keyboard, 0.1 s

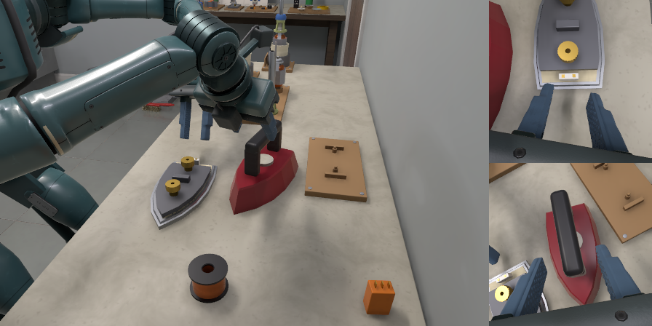R 15 268 558, 28 79 55, 89 0 -46, 55. L -99 333 669, -8 86 -50, -91 14 39, 38. Base. Camera 401, 0 51 86, 100 0 0

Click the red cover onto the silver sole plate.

L> d1 f1 w6 k3 q2 j2
